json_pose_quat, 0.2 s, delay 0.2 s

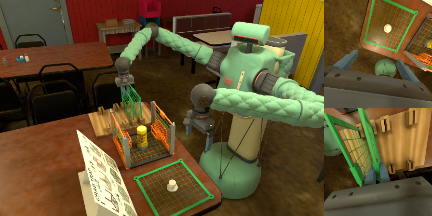R 793 -331 182, -2 1 -100, 99 -14 -3, 13. L 799 375 287, 0 0 -100, 0 -100 0, 110. Camera 1337 916 903, -47 -71 -53, -84 55 0
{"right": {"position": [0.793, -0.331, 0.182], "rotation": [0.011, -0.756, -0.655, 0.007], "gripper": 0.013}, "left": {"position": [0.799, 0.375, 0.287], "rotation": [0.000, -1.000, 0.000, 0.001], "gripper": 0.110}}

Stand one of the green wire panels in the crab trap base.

{"right": {"position": [0.795, -0.330, 0.247], "rotation": [0.010, -0.756, -0.654, 0.006], "gripper": 0.000}, "left": {"position": [0.799, 0.374, 0.287], "rotation": [0.001, -1.000, -0.001, 0.001]}}
